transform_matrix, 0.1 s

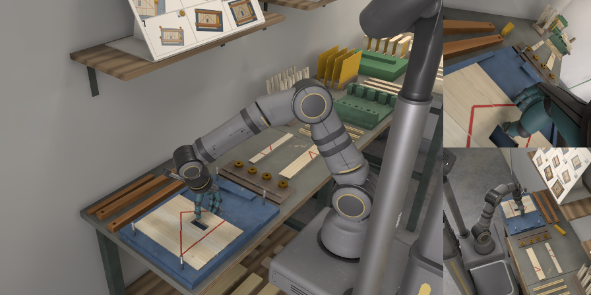R 389 185 37, -1 20 -98, 2 -98 -20, 37, tips 13 15 105, 18 65 106, 3 64 105. Base. Camera -238 831 807, 56 -64 -53, -76 -66 -1
matrix: 1.000 0.018 -0.006 0.389 0.019 -0.979 0.205 0.185 -0.002 -0.205 -0.979 0.037; gripper: 0.037; thumb: 0.013 0.015 0.105; index: 0.018 0.065 0.106; middle: 0.003 0.064 0.105
base: 0.000 0.000 0.000

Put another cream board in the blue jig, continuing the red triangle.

matrix: 1.000 0.019 -0.006 0.389 0.020 -0.978 0.206 0.183 -0.002 -0.206 -0.979 0.040; gripper: 0.031; thumb: 0.013 0.019 0.104; index: 0.018 0.061 0.105; middle: 0.003 0.063 0.105
